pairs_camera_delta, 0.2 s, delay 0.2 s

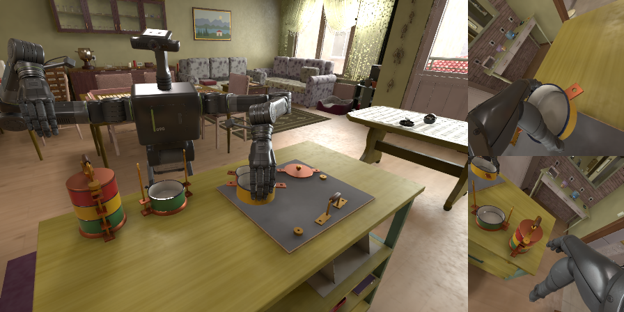R -541 -90 709, -1 90 43, 55 36 -75, 96, tips 15 -12 123, 21 106 124, 4 106 125, -13 107 122, -28 104 102. L 65 90 737, -2 90 43, 6 -43 90, 96, tips 16 20 119, 21 -112 120, 4 -110 123, -13 -107 122, -28 -104 102. Base. Camera 508, 1 -90 -43

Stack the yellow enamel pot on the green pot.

R: position x=+0 y=+1 z=+0 | L: position x=-89 y=-59 z=-14 rotation rx=+0.2 ry=-12.1 rz=-6.0 thumb thumb_x=-6 thumb_y=-11 thumb_z=+2 index index_x=-1 index_y=+16 index_z=+5 middle middle_x=+1 middle_y=+12 middle_z=+1 ring ring_x=+1 ring_y=+8 ring_z=+2 little little_x=+0 little_y=+0 little_z=+0 | base forward=+0 left=+0 turn_left=+0.0
